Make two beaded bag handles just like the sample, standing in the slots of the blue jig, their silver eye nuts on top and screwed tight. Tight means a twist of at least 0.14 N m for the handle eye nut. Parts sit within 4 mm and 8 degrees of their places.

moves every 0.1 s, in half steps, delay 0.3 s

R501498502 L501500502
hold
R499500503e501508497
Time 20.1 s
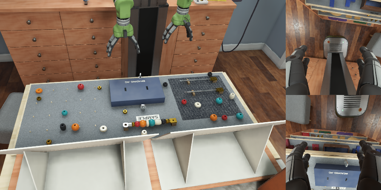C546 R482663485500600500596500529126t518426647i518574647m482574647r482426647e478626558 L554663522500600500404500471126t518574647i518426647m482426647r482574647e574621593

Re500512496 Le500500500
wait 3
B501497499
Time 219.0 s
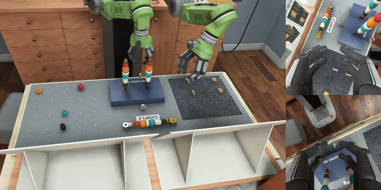C546 R505661465501600508599500485027t518478646i518522647m482522646r482478647e452619515 L551645424463590478450500586031t518523647i518477647m482476646r482524647e547610507

R497516499
hold
R498500504
Rt500501500i500498500m500499500r500502500
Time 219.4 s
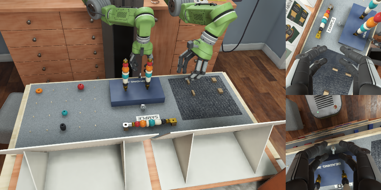C546 R506673466500600500600500496027t518478646i518522647m482522646r482478647e450624518 L551645424463590478450500586031t518523647i518477647m482476646r482524647e547610507

R497510502t500504500i500495500m500495500r500505500
R497524499i500495500r500505500
R497534499499502498500t500504500i500494500m500495500r500505500
R498534501t500504500i500494500m500495500r500505500
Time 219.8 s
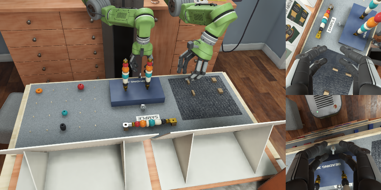C546 R506673466500600500600500496026t518479646i518521647m482522646r482479647e450625518 L551645424463590478450500586031t518523647i518477647m482476646r482524647e547610507

R497522502t500504500i500494500m500495500r500505500
Rt500504500i500494500m500495500r500505500
Rt500504500i500494500m500495500r500505500
R499500503t500504500i500494500m500495500r500505500
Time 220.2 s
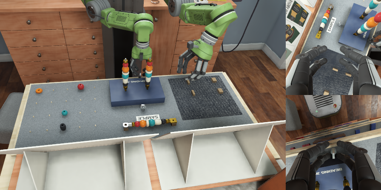C546 R505680466500600500600500495014t518484646i518515647m482515646r482485647e449628518 L551645424463590478450500586031t518523647i518477647m482476646r482524647e547610507

Rt500504500i500494500m500495500r500505500
R498500501t500504501m500495500r500501500
Rt500504500m500500499
Rt500505500m500500499
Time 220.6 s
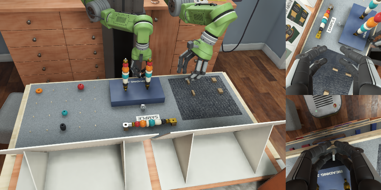C546 R505680466501600500600499495002t518489646i518508647m482510647r482490647e449628519 L551645424463590478450500586031t518523647i518477647m482476646r482524647e547610507

Rt500503498i500494497m500494497r500507497
Rt500503498i500492496m500491497r500509497
Rt500502498i500493497m500492498r500508497
Rm500493498
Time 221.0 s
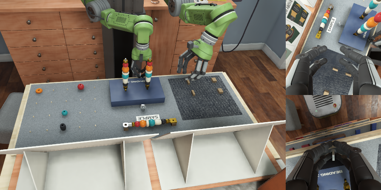C546 R505680466500600500600500495000t518493647i518506648m482510647r482490647e449628519 L551645424463590478450500586031t518523647i518477647m482476646r482524647e547610507

R498496501
R498476501500498500500
R499450503500494500500
R505432501500470500500
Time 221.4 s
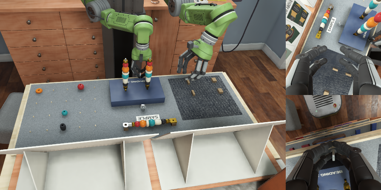C546 R505680466500600500600499495000t518492646i518505647m482509647r482491647e449628519 L551645424463590478450500586031t518523647i518477647m482476646r482524647e547610507

R512426497500440500500
R519426493500418500500
R522428490499410503500t500502499
R522432487499408503500e528448477 Le501502497
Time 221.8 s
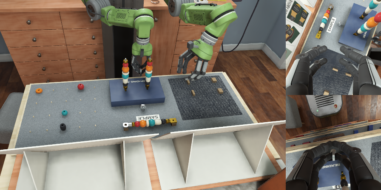C546 R506670466501600499599499511000t518492646i518505647m482509647r482491647e451623517 L551645424463590478450500586031t518523647i518477647m482476646r482524647e547610507

R523432484500408500500
R527434482500408500500i500495498
R527434479500408500500
R532430475500406500500
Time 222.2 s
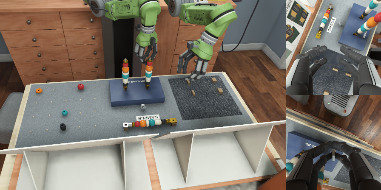C546 R511655463500600499571500570000t518492646i518504647m482509647r482491647e457614512 L551645424463590478450500586031t518523647i518477647m482476646r482524647e547610507

R532432472500408500500i500496498
R533434469498410501500
R531434466497410499500
R518440459499416498500
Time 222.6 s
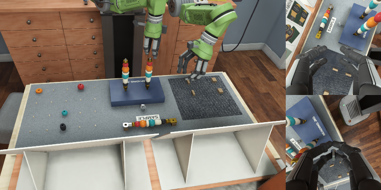C546 R518641458500600500510500599000t518492646i518504647m482509647r482491647e465604505 L551645424463590478450500586031t518523647i518477647m482476646r482524647e547610507

R499448450499426498500
R474470448499452498500
R457490453
R463500473
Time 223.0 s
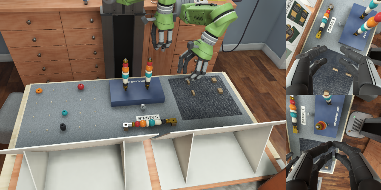C546 R524628449500600500449500586000t518492646i518504647m482509647r482491647e471592497 L551645424463590478450500586031t518523647i518477647m482476646r482524647e547610507

R482500492
R495500503498500501500
hold
hold
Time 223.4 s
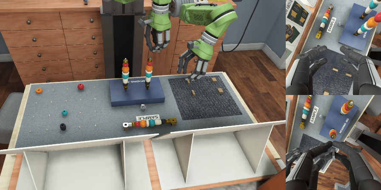C546 R517626440501600500437500578000t518492646i518504647m482509647r482491647e469591494 L551645424463590478450500586031t518523647i518477647m482476646r482524647e547610507

R498498501
hold
R487500494
R478502485t500502499e491494492 Le501502497
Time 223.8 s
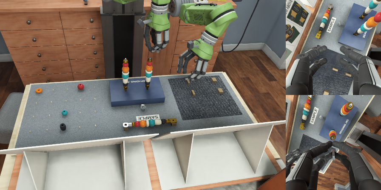C546 R517626441500600500437500578000t518492646i518504647m482509647r482491647e469591494 L551645425463590478450500586031t518523647i518477647m482476646r482524647e547610507

R472504479e489492488
R471504478e489494488
R474508483500498500500e490500490
R479510487e495504491
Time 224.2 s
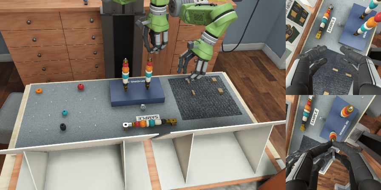C546 R515626438500600500437500578000t518491646i518504647m482509647r482491647e467590493 L551645424463590478450500586031t518523647i518477647m482476646r482524647e547610507

R488512495500500500500e497508495
R496512500500504500500e497504499 Le501502497
R495508507500538500500
R491504517500584500500
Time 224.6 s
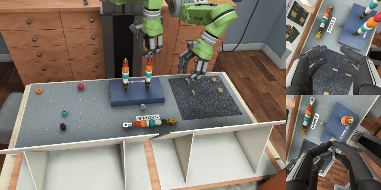C546 R510628434500600500436500577000t518491646i518504647m482509647r482491647e465591492 L551645424463590478450500586031t518523647i518477647m482476646r482524647e547610507

R491500521500610500500
R494500522500616500500e494494513
R499500522500616500500e499504510
R504500519500616500500e501504506
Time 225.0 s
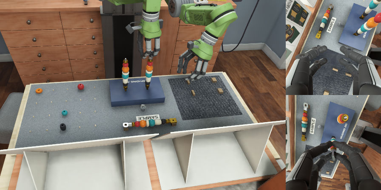C546 R510630436500600500472500596000t518491646i518504647m482509647r482491647e463588495 L551645424463590479450500586031t518523647i518477647m482476646r482524647e547610507

R507500517502616499500e503500505
R509500516502616499500e505500504
R513500514500616500500e509500499
R515500510500616500500e512500497
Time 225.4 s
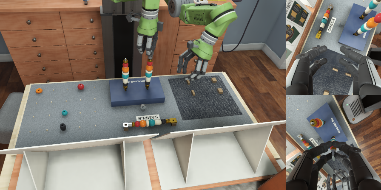C546 R510630440500600500554500584000t518491646i518504647m482509647r482491647e463589498 L551645424463590478450500586031t518523647i518477647m482476646r482524647e547611507

R516500507502616499500e514498492
R515500503502616499500i500497498e514496492
R515500498500618500500e515496489
R515500494500618500500e514494487
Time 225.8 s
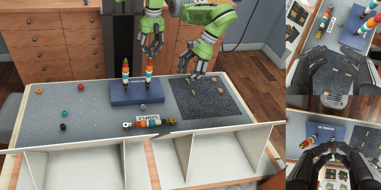C546 R513630442500600500599500514000t518491646i518504647m482509647r482491647e465589498 L551645424463590478450500586031t518523647i518477647m482476646r482524647e547611507

R511500491500616500500e513492486
R509500488499616498500e511494487
R505500485499616498500e510496485
R501500486499616498500e509498483
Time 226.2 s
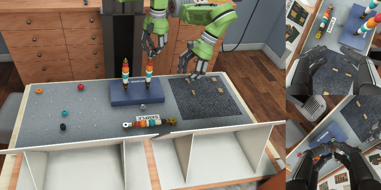C546 R517630441499600500575501434000t518492646i518505646m482509647r482491647e468587496 L551645424463590478450500586031t518523647i518477647m482476646r482524647e547611507

R497500483499616498500e507500484
R493500483499616498500e504500486
R489500485500618500500e502500487
R487500489500618500500t500502499e498496489
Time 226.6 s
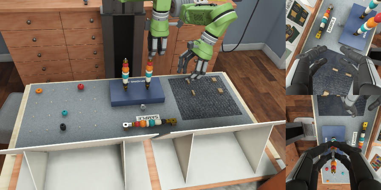C546 R519630437500600500500500400000t518492646i518505646m482509647r482491647e469586493 L551645424463590478450500586031t518523647i518477647m482476646r482524647e547611507

R485500490499616498500e496498493
R482500492499612498500
R486500496500578500500
R493500500500534500500
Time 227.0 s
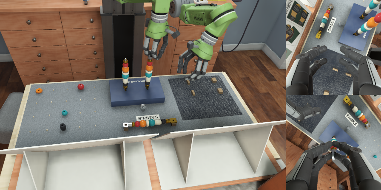C546 R517630434500600501423500436000t518492646i518505646m482509647r482491647e468586491 L551645424463590478450500586031t518523647i518477647m482476646r482524647e547610507

hold
hold
R498498504
Rt500499499i500500499m500497498r500503498
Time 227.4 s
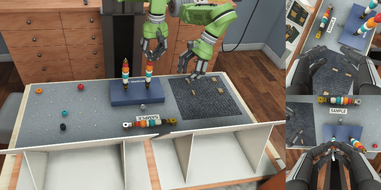C546 R515630433500600501403500476000t518492646i518505646m482509647r482491647e467584491 L551645424463590478450500586031t518523647i518477647m482476646r482524647e547611507

Rt500492500i500509500m500505499r500495499
R499498503498492501500t500486501i500517501m500512500r500489500
R504498507498452501500i500517501m500513500r500488500
R510498510500408500500e510524494 Le501498497
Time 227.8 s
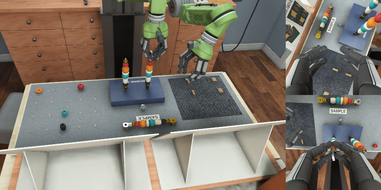C546 R515630433500600501403500476001t518489646i518506646m482510646r482490646e467584492 L551645424463590478450500586031t518523647i518477647m482476646r482524647e547611507

R510498513500388500500i500505500m500504500e511530496 Le501496497
R509498516500384500500
R506498518500384500500t500501500i500499500
R502498520500384500500i500499500e501506506
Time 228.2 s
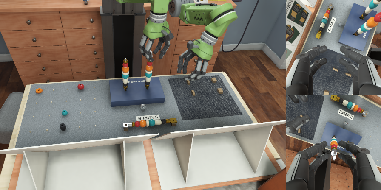C546 R517630434500600500430500428029t518478647i518522647m482522646r482479647e469588492 L551645424463590478450500586031t518523647i518477647m482476646r482524647e547610507

R498498520502384499500e496498509
R495498519502384499500e495500507
R489500518500384500500e493502508
R488500516500384500500e490498510 Le501500497
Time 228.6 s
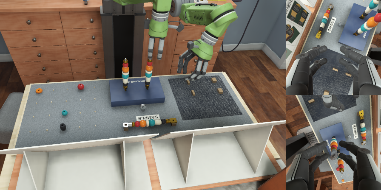C546 R518630438500600500509500400027t518478647i518522647m482522646r482478647e469589494 L551645424463590478450500586031t518523647i518477647m482476646r482524647e547610507

R485498514500384500500e492500507
R484500512500382500500e491506505
R482498508500382500500e492506502
R480498505500384500500e492502502
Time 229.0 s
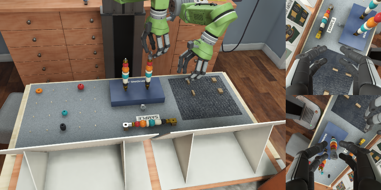C546 R516630441500600500581500442027t518478647i518522647m482522646r482478647e467590496 L551645424463590479450500586031t518523647i518477647m482476646r482524647e547610507

R478498499500384500500e493502500
R479498496500382500500e494502497
R483500494500384500500e496502493
R485500490498384501500e498498492
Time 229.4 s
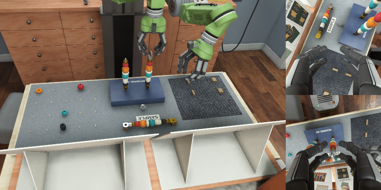C546 R513630441501600500597499524027t518478647i518522647m482522646r482478647e464591497 L551645424463590478450500586031t518523647i518477647m482476646r482524647e547610507

R489498488498384501500e501496490
R490498487498382501500e502494487
R494500485500384500500e505496485
R498500485500384500500e507496484
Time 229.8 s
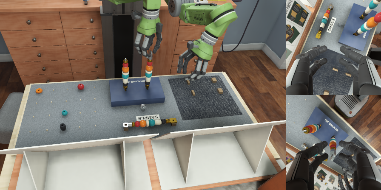C546 R510630439500600500545500589027t518478647i518522647m482522646r482478647e463591496 L551645424463590478450500586031t518523647i518477647m482476646r482524647e547610507

R501498486500382500500e510496485
R504498486497382499500e508496486
R507498489499382498500e511498487
R511498491499384498500
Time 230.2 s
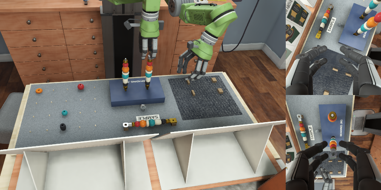C546 R510630435500600501461499592027t518478647i518522647m482522646r482478647e465590494 L551645424463590478450500586031t518523647i518477647m482476646r482524647e547610507

R513498495499384498500
R513498499497392499500
R507498500498430501500
R501498502500474500500
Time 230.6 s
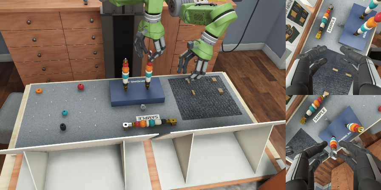C546 R513630433500600501405500531027t518478647i518522647m482522646r482478647e467591491 L551645424463590478450500586031t518523647i518477647m482476646r482524647e547610507

hold
hold
hold
hold
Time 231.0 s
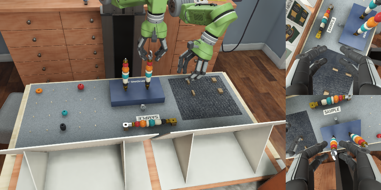C546 R514630433500600500400500499027t518478647i518522647m482522646r482478647e468592490 L551645424463590478450500586031t518523647i518477647m482476646r482524647e547610507

Rt500506500i500495500m500495500r500505500
R497500502
Rt500506500i500495500r500505500
R496498505t500506500i500495500m500495500r500505500
Rt500506500i500495500m500495500r500505500
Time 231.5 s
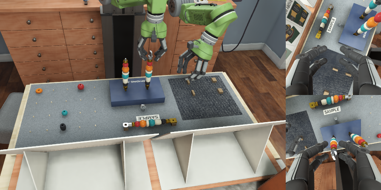C546 R514630433500600500400500500020t518483647i518519647m482519646r482481647e468593490 L551645424463590478450500586031t518523647i518477647m482476646r482524647e547610507

Rt500506500i500495500m500495500r500505500
Rt500506500i500495500m500495500r500505500
R498498501t500506500i500495500m500495500r500505500
Ri500494500m500495500r500505500
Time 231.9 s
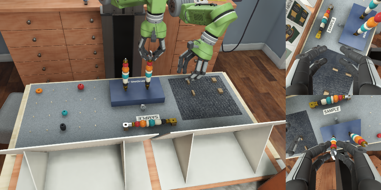C546 R514630433500600500400500500007t518490647i518513647m482514647r482486647e468593490 L551645424463590478450500586031t518523647i518477647m482476646r482524647e547610507

R497498502498508501500i500494500m500498500r500503500
R489500504498548501500t500502499i500497499m500497499r500503499
R482500506499592498500t500506497i500493496m500492496r500508496
R480500509499614498500t500505498i500495497m500494497r500506497
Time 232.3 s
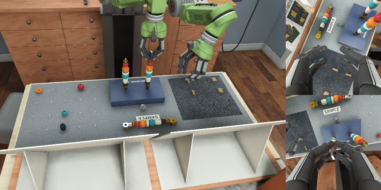C546 R514630433500600500400500502000t518495647i518508647m482511647r482490647e468593490 L551645424463590478450500586031t518523647i518477647m482476646r482524647e547610507

R482500513500616500500t500504498
R486498515500616500500
R488498516500616500500e488490511
R492498518502618499500e493504508
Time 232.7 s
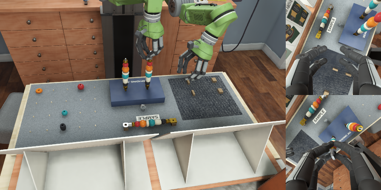C546 R511630434500600499429500570000t518496647i518508647m482510646r482490647e465589493 L551645424463590478450500586031t518523647i518477647m482476646r482524647e547610507

R495500519502616499500e495506507
R499500519500616500500t500503498i500496498e498502508
R504498519500616500500e501502506
R508498518502616499500e505502504
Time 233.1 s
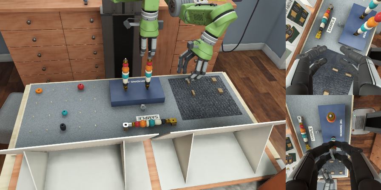C546 R509630438500600500506500600000t518496647i518508647m482510646r482490647e463589496 L551645424463590479450500586031t518523647i518477647m482476646r482524647e547610507

R509500516502618499500e507504500 Le501498497
R511500512500618500500e506500499
R514498508500618500500e508498498
R515498505500618500500e509494495
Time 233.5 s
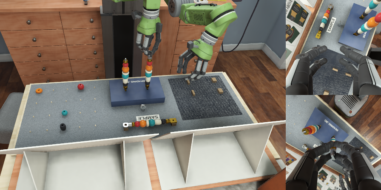C546 R511630441500600500580500560000t518496646i518508646m482510646r482490647e463589498 L551645424463590478450500586031t518523647i518477647m482476646r482524647e547610507

R514500501500616500500t500502499e509494492
R514500496499616498500e512496489
R513498495499616498500e512496489
R511498491499618498500i500497498e511494487
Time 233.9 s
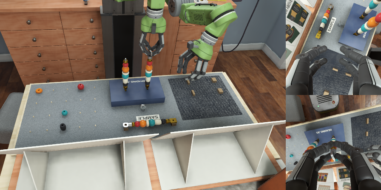C546 R515630442499600500598501478000t518495646i518508646m482510646r482490646e465588498 L551645424463590478450500586031t518523647i518477647m482476646r482524647e547610507

R507498489499616498500e510496485
R505498488499616498500e508496486
R501498486499618498500e507496484
R498498485499618498500e505498485
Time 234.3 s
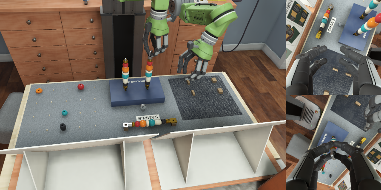C546 R517630439499600500547500412000t518495646i518508646m482510646r482490647e468587495 L551645424463590478450500586031t518523647i518477647m482476646r482524647e547610507

R494498485499616498500e502500487
R489498485499618498500e498500489
R486498487499618498500e497498490
R483500491500616500500e498500492
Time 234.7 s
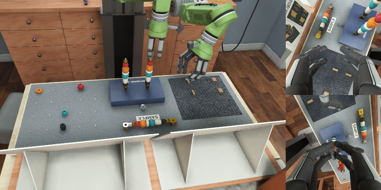C546 R518630436500600500464500407000t518495646i518508646m482510646r482490647e469586493 L551645424463590478450500586031t518523647i518477647m482476646r482524647e547610507

R483500494500608500500e494496494
R487498498500570500500
hold
Ri500496499
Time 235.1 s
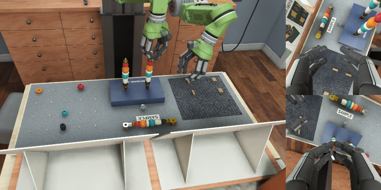C546 R515631433500600500406500465000t518495646i518508646m482510646r482490646e467586492 L551645424463590478450500586031t518523647i518477647m482476646r482524647e547610508

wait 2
Rt500497500i500501500m500499499r500501499
Rt500488500i500509500m500506500r500493500
Rt500483500i500514500m500511500r500488500
Rm500511500r500488500
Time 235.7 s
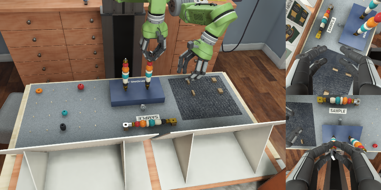C546 R515631433500600500403500476000t518495646i518508646m482510646r482490646e467585492 L551645424463590478450500586031t518523647i518477647m482476646r482524647e547609508

Rr500493500
Rm500503500
hold
hold
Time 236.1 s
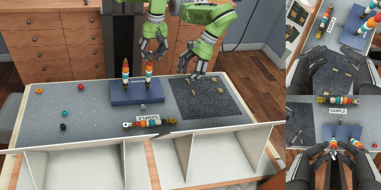C546 R515630433500600500403500476025t518479646i518521646m482520646r482480646e467585492 L551645424463590478450500586031t518523647i518477647m482476646r482524647e547609508

hold
R499498503500492500500
R506498506500454500500
R509498508499410498500
R510500513500388500500
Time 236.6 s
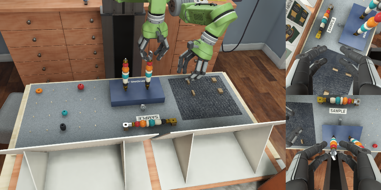C546 R515630433500600500404500474028t518478646i518522646m482522646r482478646e467585492 L551645424463590478450500586031t518523647i518477647m482476646r482524647e547609508

R509500516498384501500
R506500518500382500500
R502500520500382500500
R498500520500384500500
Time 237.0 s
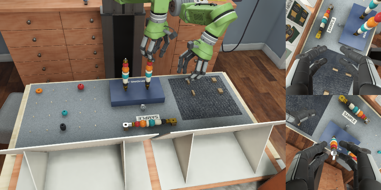C546 R517630435500600500447500415028t518478646i518522646m482522646r482478646e469588492 L551645424463590478450500586031t518523647i518477647m482476646r482524647e547609508

R495498519500384500500
R489498518500384500500
R487500517501384502500
R486500515501384502500
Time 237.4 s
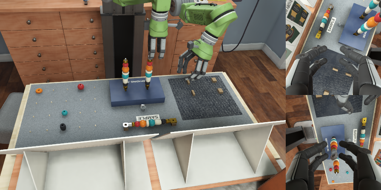C546 R518630439500600499530499405028t518478646i518522646m482522646r482478646e469593494 L551645424463590478450500586031t518523647i518477647m482476646r482524647e547609508

R484498512500384500500
R481498507500384500500
R480498505501384502500
R479500500501384502500
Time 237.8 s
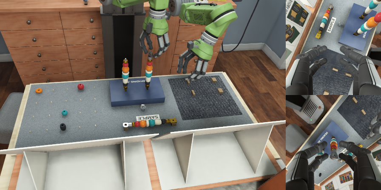C546 R515631441500600499592499461028t518478646i518522646m482522646r482478646e467596496 L551645424463590478450500586031t518523647i518477647m482476646r482524647e547609508

R482500497500384500500
R483498494500384500500
R483498491498384501500
R486498487498382501500
